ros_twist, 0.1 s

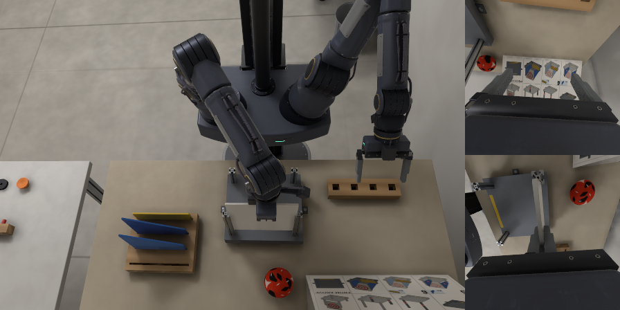R 491 18 1107, 0 0 -100, 100 0 0, 5. L 379 335 1066, 58 0 -82, -1 100 0, 110. Base. Camera 821 32 2072, -45 -10 -89, -4 99 -9

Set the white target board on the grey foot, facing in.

right_twist: {linear: {x: 0.004, y: 0.000, z: -0.114}, angular: {x: 0.00, y: 0.00, z: 0.00}}
right_gripper: {position: 0.000}
left_twist: {linear: {x: 0.000, y: 0.000, z: 0.000}, angular: {x: 0.00, y: 0.00, z: 0.00}}
left_gripper: {position: 0.110}
cmd_vel: {linear: {x: 0.000, y: 0.000}, angular: {z: 0.00}}
